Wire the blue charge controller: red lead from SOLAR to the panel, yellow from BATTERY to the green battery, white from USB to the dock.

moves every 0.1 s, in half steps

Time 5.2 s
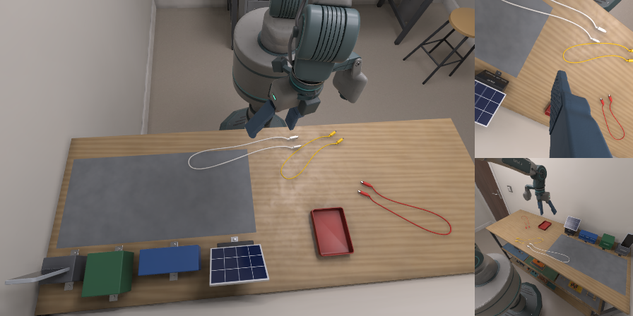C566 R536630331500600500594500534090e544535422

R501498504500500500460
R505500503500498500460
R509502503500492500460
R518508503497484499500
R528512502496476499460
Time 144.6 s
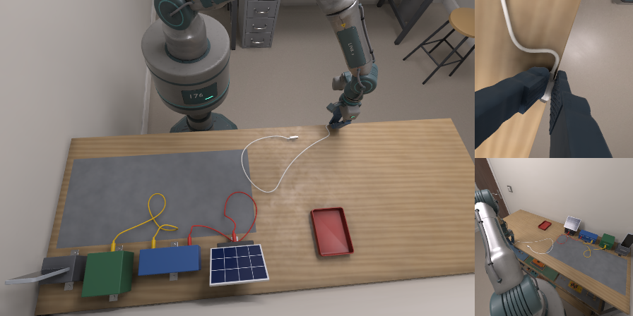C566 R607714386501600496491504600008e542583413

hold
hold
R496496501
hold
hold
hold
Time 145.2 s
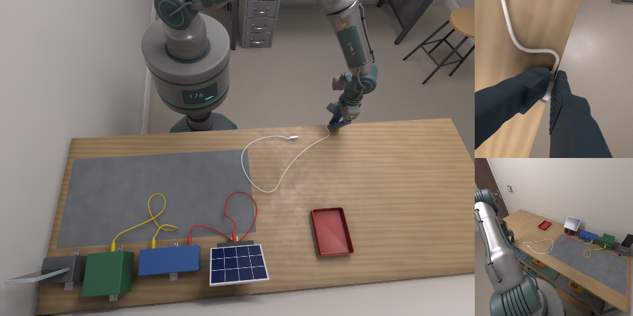C566 R606714386501600496491504600007e542582413

R498496501500500500490
hold
hold
R498498501500500500510
R498498501500500500512
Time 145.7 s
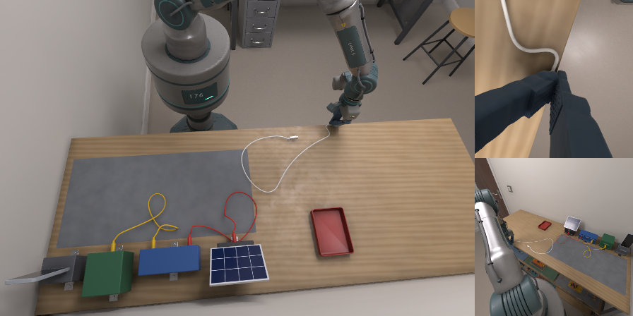C566 R606714386501600496491504600000e542583413

hold
hold
hold
hold
hold
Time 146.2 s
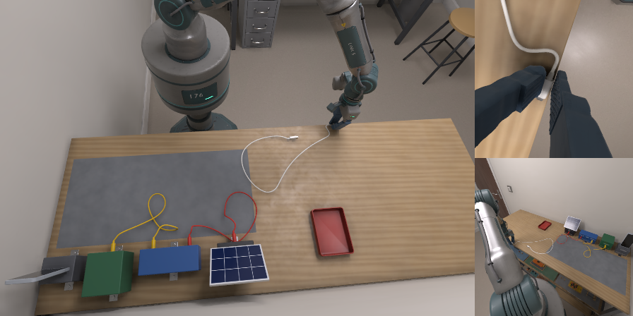C566 R606714386501600496491504600012e542583413

hold
hold
R495510506500500500505
R492520509503500501500
R492522509
R494524508
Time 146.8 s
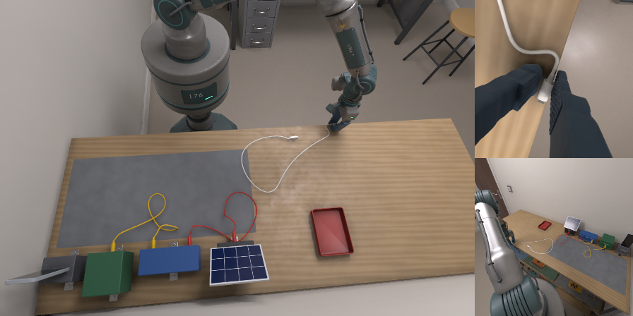C566 R606715386501600496491504600017e542583413

R495524506
R495526506
hold
hold
R494526508
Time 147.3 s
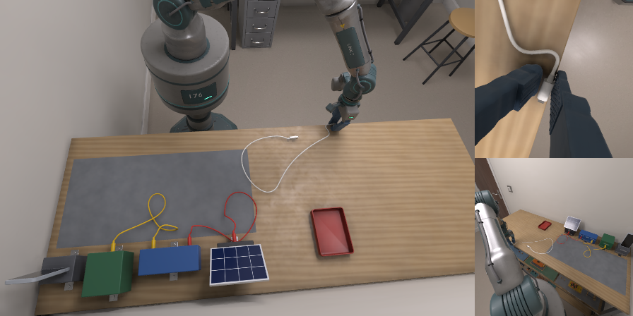C566 R606715386501600495491506599016e543584413

R496520508
R495510506
R497504505504500501500
hold
R497504503
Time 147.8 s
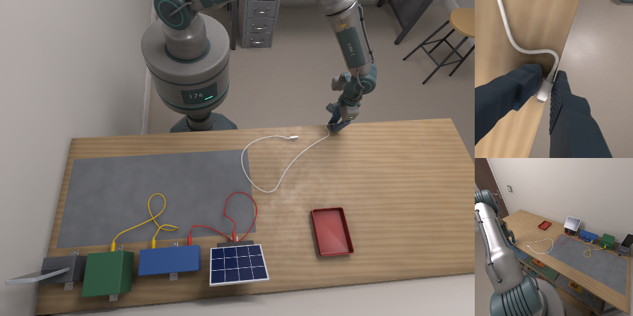C566 R606715387501600495492505600017e542583413

R497504503
hold
hold
R497504503503500501483
hold
hold
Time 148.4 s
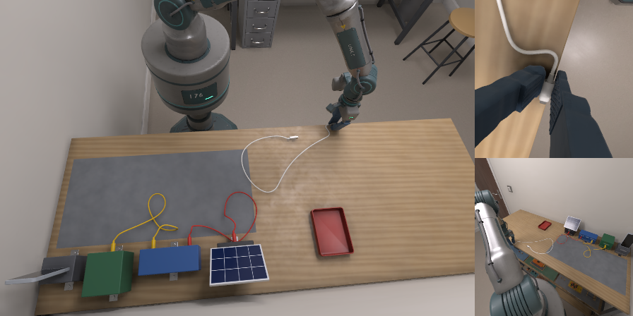C566 R606715386500600496492504600012e543584413

hold
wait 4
R497500503
R497494503
R497484503
R496472501
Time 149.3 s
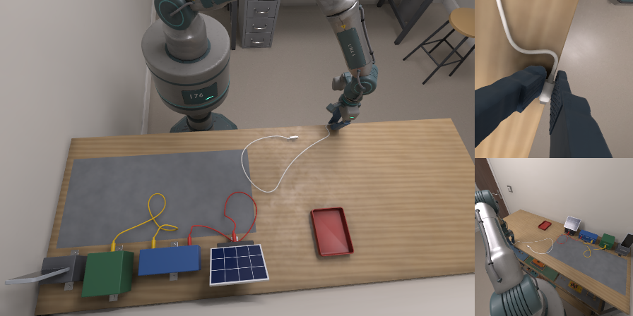C566 R606715387500600497492503600011e542583413

R494460500
R488452495497502499500
R470450486497506499500
R453450477497512497500
R432454465496516495500
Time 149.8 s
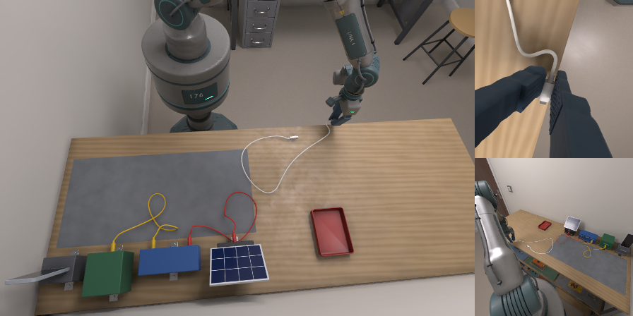C566 R601704384501600495496505600011e536573413

R418456459494520495500
R410460455494522495500
R410460453494522494500
R410460453494522494500
R410458453494522494500
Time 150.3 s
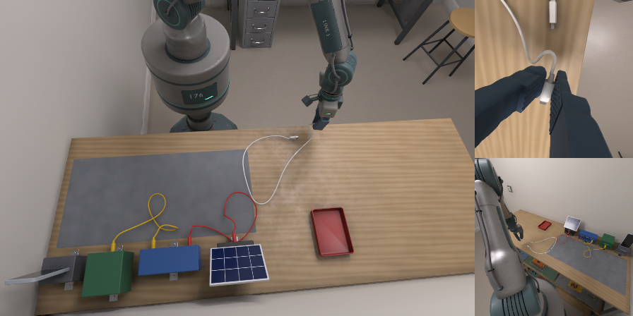C566 R579693372506599490515509598011e520558410

R410460455494522494500
R410460453494522494500
R410460453494522494500
R410460453494522494500
R410460453496522493500
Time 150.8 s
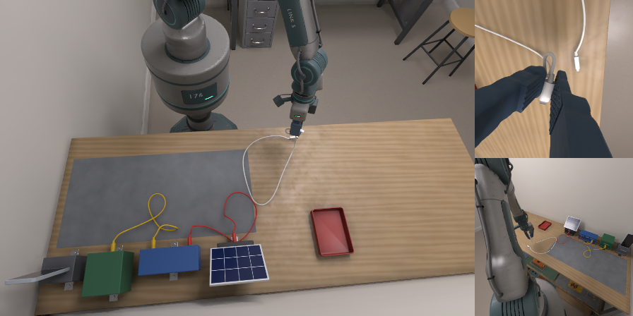C566 R556683359511598483535512593011e502546408

R410460453496522493500
R410460453496522493500
R408462456496522493500
R407466458496522493500
R405472459496520493500
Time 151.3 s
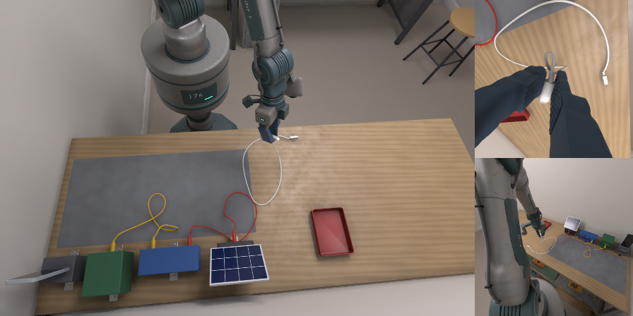C566 R532674346515596478554511583011e485539410

R402482464497520497500
R399492471498520501500
R396500476501520502500
R395504479501520502500
R394506477499520504500
